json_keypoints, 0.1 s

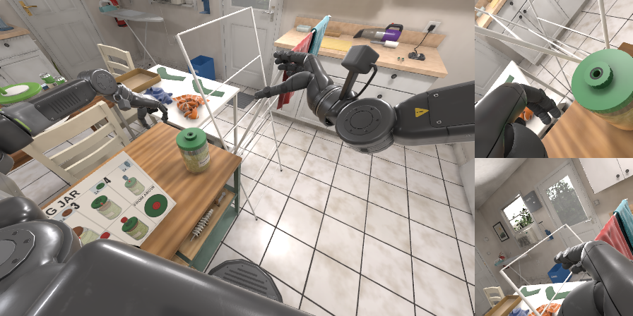R 452 68 530, 25 93 -27, 93 -15 33, 96, tips 15 -12 123, 21 106 124, 4 106 125, -13 107 122, -28 104 102. L 488 495 271, 2 8 -100, -88 47 2, 52, tips 15 -13 124, 24 -80 125, 6 -81 125, -10 -41 66, -22 -39 59. Base. Camera 65 25 703, 61 19 -77, 29 -96 0
{"right": {"points": [422.2, -44.0, 563.1, 397.9, 76.4, 511.5, 506.0, 58.7, 549.4], "thumb": [14.9, -12.0, 123.1], "index": [21.1, 105.6, 124.2], "middle": [3.9, 106.3, 125.3], "ring": [-12.6, 106.7, 121.6], "little": [-28.2, 104.4, 102.2]}, "left": {"points": [485.1, 485.6, 390.2, 456.3, 512.2, 271.2, 519.8, 478.1, 270.1], "thumb": [15.4, -13.4, 124.1], "index": [24.1, -80.3, 125.1], "middle": [6.0, -80.7, 125.2], "ring": [-9.7, -40.6, 66.3], "little": [-21.7, -39.4, 59.4]}, "base": [0.0, 0.0, 0.000]}

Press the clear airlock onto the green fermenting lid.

{"right": {"points": [422.1, -43.9, 563.1, 397.8, 76.5, 511.5, 506.0, 58.8, 549.5]}, "left": {"points": [470.5, 513.7, 394.3, 439.4, 537.5, 275.4, 507.8, 515.7, 274.8], "thumb": [15.2, -13.7, 124.1], "index": [24.1, -80.4, 125.1], "middle": [6.0, -80.5, 125.2], "ring": [-9.8, -40.6, 66.4], "little": [-20.8, -38.6, 59.9]}, "base": [0.0, 0.1, 0.000]}
